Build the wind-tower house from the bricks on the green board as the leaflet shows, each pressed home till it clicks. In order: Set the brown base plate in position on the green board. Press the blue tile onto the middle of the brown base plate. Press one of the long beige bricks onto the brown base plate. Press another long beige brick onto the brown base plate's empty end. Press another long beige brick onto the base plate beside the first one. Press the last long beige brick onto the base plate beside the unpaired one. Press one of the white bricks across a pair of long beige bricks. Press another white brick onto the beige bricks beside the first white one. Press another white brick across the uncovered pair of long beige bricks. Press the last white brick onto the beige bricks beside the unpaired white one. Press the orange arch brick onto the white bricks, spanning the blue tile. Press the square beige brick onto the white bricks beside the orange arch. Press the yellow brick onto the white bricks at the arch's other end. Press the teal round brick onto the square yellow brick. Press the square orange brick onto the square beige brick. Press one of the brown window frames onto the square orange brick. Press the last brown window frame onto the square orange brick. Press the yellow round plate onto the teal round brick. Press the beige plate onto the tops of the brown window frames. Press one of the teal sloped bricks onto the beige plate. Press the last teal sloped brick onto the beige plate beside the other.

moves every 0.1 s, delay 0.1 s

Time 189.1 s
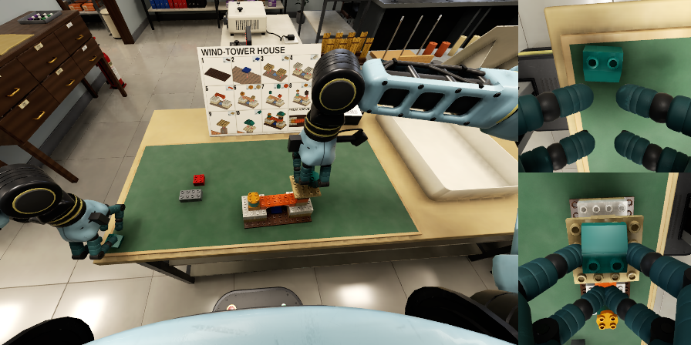C554 R527593313500600496509496400024t519480629i519520631m481505630r481496630e600540294 L409622288500600499500501600013t519514609i519485609m481486609r481515609e373549223 E496554

hold
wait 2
Lt500501500m500499501r500500501
Lt500506507i500494507m500494508r500506508
Lt500521518i500479519m500479519r500521519
Lt500538522i500460522m500460522r500540522
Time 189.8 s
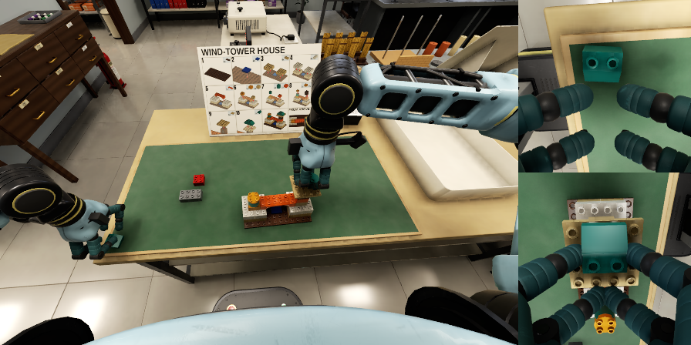C554 R527594313500600496510496401024t519480629i519520631m481505630r481495630e601540294 L409622288500600499500501600015t519516611i519485610m481484610r481516611e373550222 E496554

Lt500543515i500458516m500459516r500541516
Lt500529505i500466505m500466505r500534505
Rm500461463r500539463 Lt500516499
Rm500462463r500538463 Li500491499
Ri500454466m500463464r500537464
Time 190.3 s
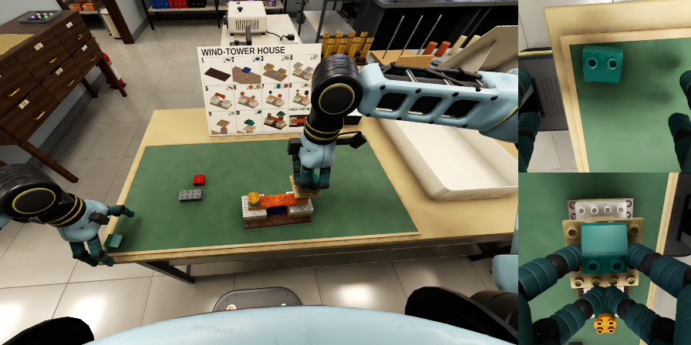C554 R527594313500600496510496401024t519480629i519520631m481505630r481496630e601540294 L409622288500600499500501600109t519563632i519438632m481438632r481562632e373550222 E496554

R500500499 Lt500495500i500506500m500506500r500494500
R499501499501499501500m500462464r500538464 L501500499500501500500t500488500i500512500m500512500r500488500
R499502498501499503500m500463464r500537464 L501501498m500512500r500488500
R499503498m500462465r500538465 L501501498501502500500t500490500i500510500m500511500r500489500
R501503498m500463465r500537465 L500501498t500490500i500511500m500511500r500489500
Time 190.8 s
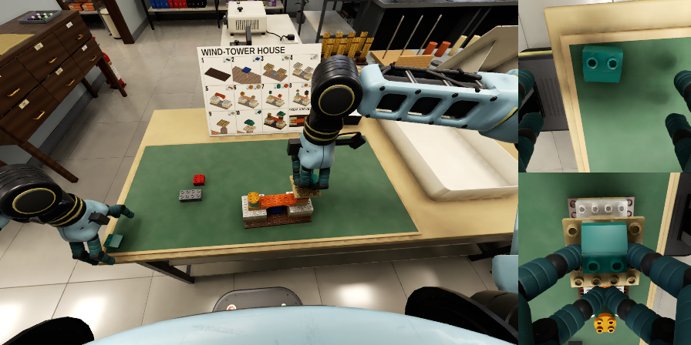C554 R527594313499600497510497401024t519480629i519520631m481504629r481496629e601540294 L409622288500600499500501600096t519556632i519444632m481445631r481556631e373550222 E496554

R501502499m500462465r500538465 L500501498501502500500t500489500i500511500m500511500r500489500
R500502499 L500501498500502500500t500490500i500510500m500511500r500489500
R500502500 L501501498500502500500t500490500i500510500m500511500r500489500
R501502501 L501501498500502501500t500489500i500511500m500511500r500489500
R502502500 L501501498t500489500i500511500m500512500r500489500
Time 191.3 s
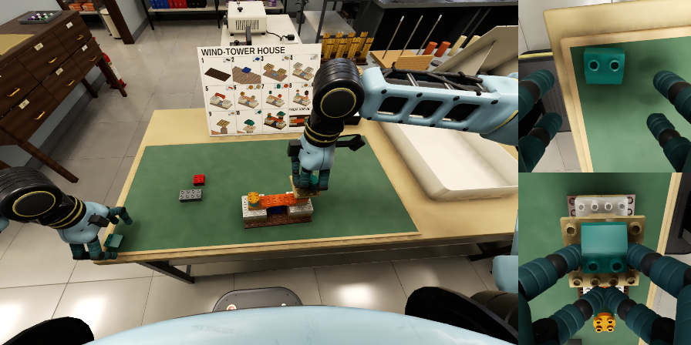C554 R526595313498600497511497401024t519480629i519520631m481504629r481496629e601541294 L409623287500600500503500600067t519541632i519458632m481459631r481541631e373549222 E496554

L500502499t500495500i500510500m500505500r500495500
R502505499 L500504499t500495500i500505500m500505500r500495500
R501507499 L501507499t500498499i500502499r500498499
R501510499 L501509499t500492498i500510498m500512498r500489498
R501513499 L501511500t500498499i500502499m500502499r500499499
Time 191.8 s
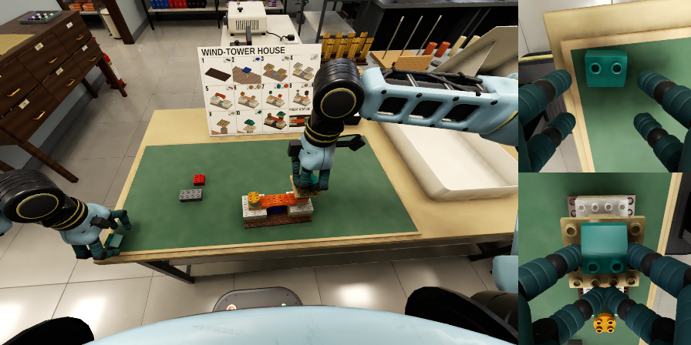C554 R527595313498600497511497401024t519480629i519520630m481504629r481496629e602541294 L409624287500600500504500600045t519530632i519469632m481469631r481531631e373549222 E496554

Rt500531484i500455469m500461465r500539465 L501510500i500501500r500499500
L501507500t500503501r500503501
R501508499 L501504500t500502501m500498501
R501504499
R501503499
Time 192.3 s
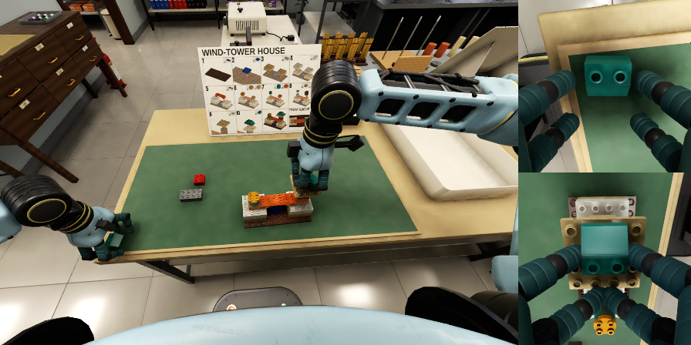C554 R527596314499600498511498401024t519480629i519520630m481504629r481496629e601541295 L409628287500600500504500600041t519529631i519472631m481472631r481529631e373550224 E496554

hold
L501499500
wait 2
R501503499
R501501499
R502498499500499501500
R502497499
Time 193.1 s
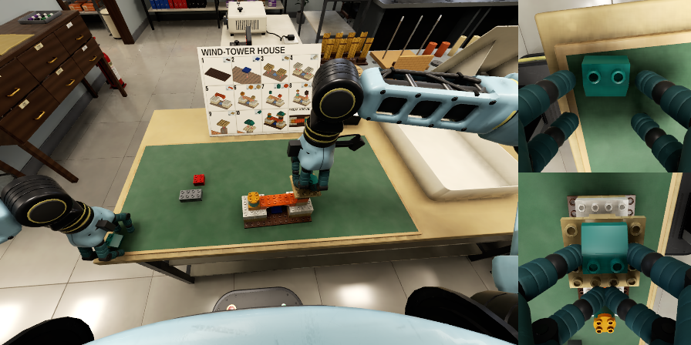C554 R526595313498600497511497401024t519480629i519521630m481504629r481496629e601541294 L409628287500600500504500600041t519529631i519472631m481471631r481529631e373550223 E496554

R502496499
R502497499
hold
hold
hold
R500501500500500498500
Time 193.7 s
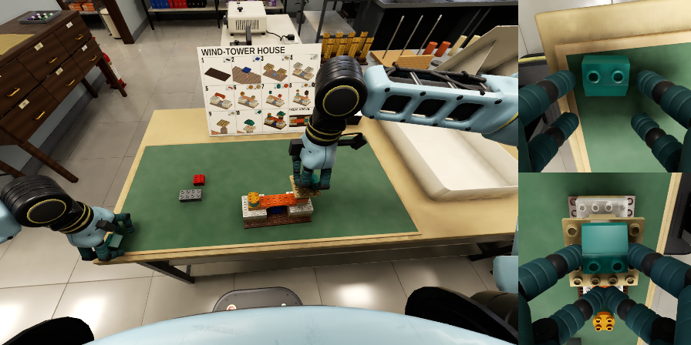C554 R527594313497600497512497401024t519480629i519521630m481504629r481496629e602541293 L409628287500600500504500600041t519529631i519472631m481471631r481529631e373550223 E496554

R500502500499499497500
R500503499
R500503498
R500502498500500499500
R499501499
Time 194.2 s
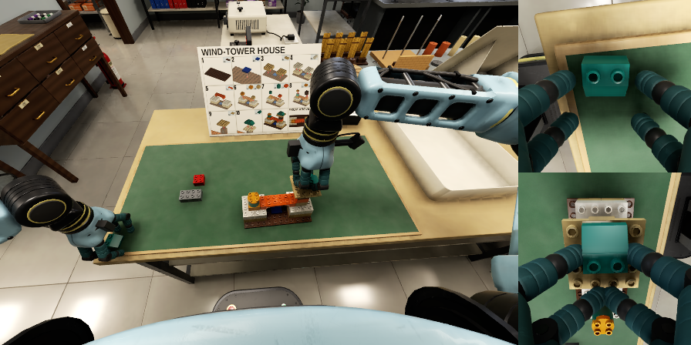C554 R527595313500600496512496401024t519480629i519521630m481504629r481496629e601541294 L409628287500600500504500600041t519529631i519472631m481471631r481529631e373550223 E496554

R500501501
R501501502
R503501501
R503502499
R502504498
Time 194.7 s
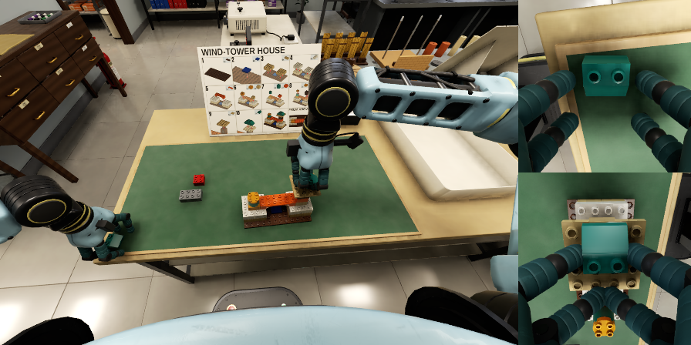C554 R527595313501600496512496401024t519480629i519521630m481504629r481496629e600541295 L409628287500600500504500600041t519529631i519472631m481471631r481529631e373550223 E496554

R501506498
R500509498
R501511498
R501510499
hold
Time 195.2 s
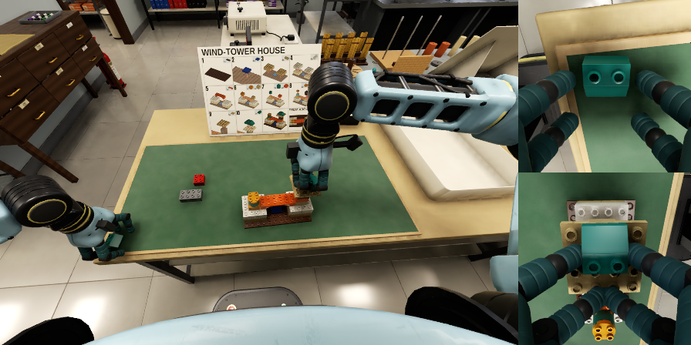C554 R527597313501600497512496401024t519480629i519521630m481504629r481496629e600542295 L409628287500600500504500600041t519529631i519472631m481471631r481529631e373550224 E496554

R501504499
R501501498
R501500498
hold
hold
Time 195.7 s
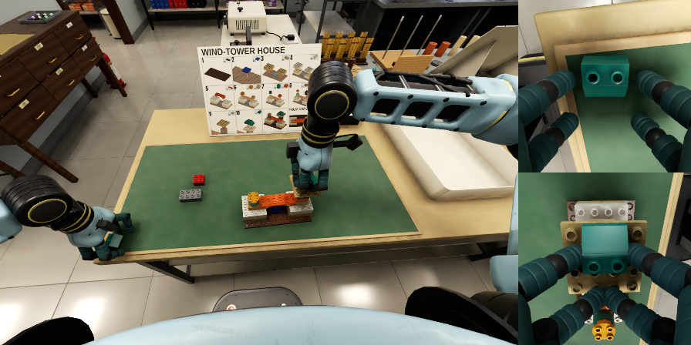C554 R527596313501600496512496401024t519480629i519521630m481505629r481496629e600542295 L409628287500600500504500600041t519529631i519472631m481471631r481529631e373550223 E496554

hold
Lt500495500i500505500m500506500r500495500
hold
Lt500494500m500506500r500495500
Lt500494500i500505500m500506500r500495500
Lt500494500i500505500m500506500r500495500
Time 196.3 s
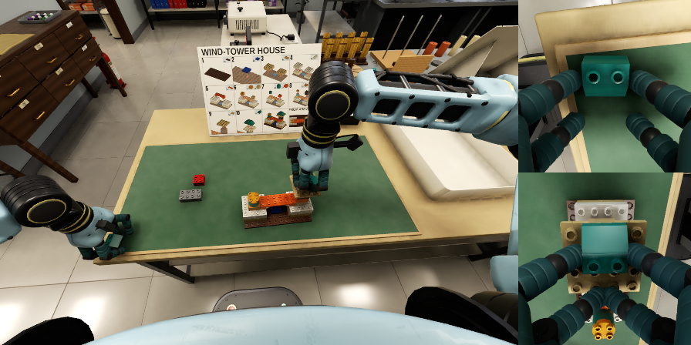C554 R527596313501600496512496401024t519480629i519521630m481505629r481496629e600542295 L409628287500600500504500600031t519524631i519476631m481477631r481525631e373550223 E496554

Lt500497500i500501500m500506500r500495500
Lt500500499i500499500m500506500r500495500
Lm500506500r500495500
Lm500506500r500495500
Li500501500m500506500r500495500
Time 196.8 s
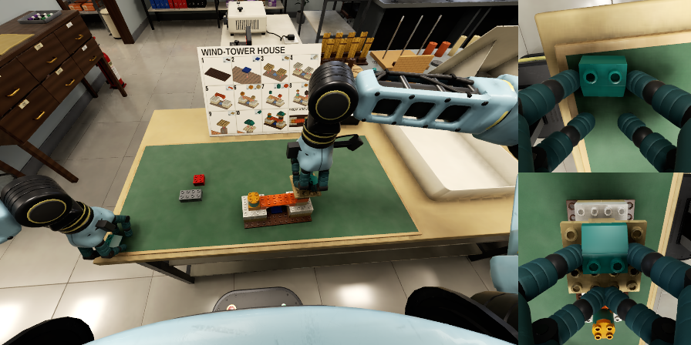C554 R527596313501600496512496401024t519480629i519521630m481505629r481496629e600542295 L409628287500600500504500600030t519522631i519475631m481486631r481518631e373550223 E496554

Lm500506500r500495500
Lm500506500r500495500
Lm500506500r500495500
Lr500495500
Lr500495500
